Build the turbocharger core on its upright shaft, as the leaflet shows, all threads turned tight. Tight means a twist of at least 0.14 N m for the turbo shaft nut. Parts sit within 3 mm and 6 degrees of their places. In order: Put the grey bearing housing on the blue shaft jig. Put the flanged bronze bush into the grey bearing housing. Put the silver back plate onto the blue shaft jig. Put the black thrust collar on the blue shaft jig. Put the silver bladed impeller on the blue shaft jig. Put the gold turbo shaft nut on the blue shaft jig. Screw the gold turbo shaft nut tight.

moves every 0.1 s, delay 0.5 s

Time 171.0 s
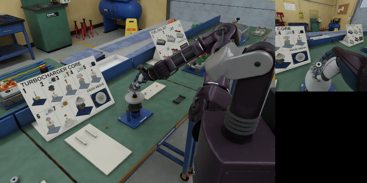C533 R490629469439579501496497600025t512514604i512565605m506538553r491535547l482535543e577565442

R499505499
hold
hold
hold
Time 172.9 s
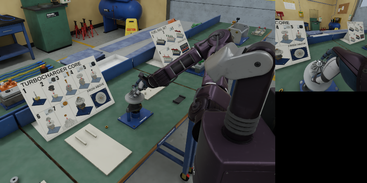C533 R490637469439579501496497600038t512505604i512574605m505537560r492534552l482533548e576571445

R507471494r500500501
R510469492e516482480
R511475490e520492484
R509485493e516498490
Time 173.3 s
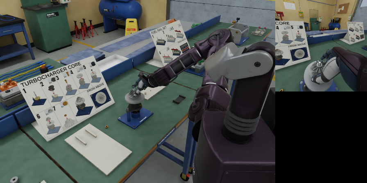C533 R490635469439579501497497600038t512505604i512574605m505536562r492534555l482533550e576569444

R504494497e508500495
Re502500499
hold
hold
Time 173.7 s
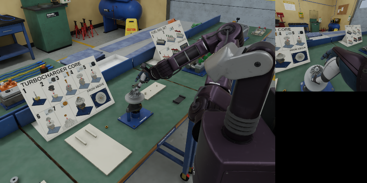C533 R494623466439579501497496600038t512505604i512574605m505536562r492534556l482533550e582563437

hold
hold
hold
R499497499
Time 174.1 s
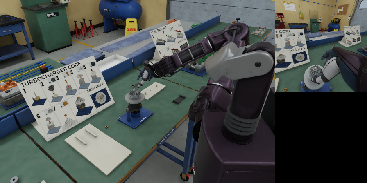C533 R495622465439579501496497600038t512505604i512574605m505536562r492534556l482533550e584562435

R499490499e501491500
R499482499e501483501
R500478498e500479501
R499480498e500480501
R499486499e500486502
Re500494501
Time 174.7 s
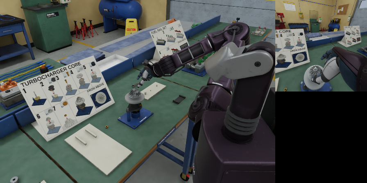C533 R495620465439579501496497600038t512505604i512574605m505536562r492534556l482533550e584561435

hold
hold
hold
hold
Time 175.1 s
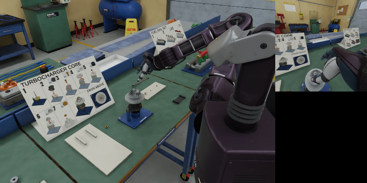C533 R495612465439579501496497600038t512505604i512574605m505536562r492534556l482533550e584553435

Ri500501500
Rt500496500i500506500
Rt500490500i500511500
Rt501487499i501512499
Rt501488499i501509498
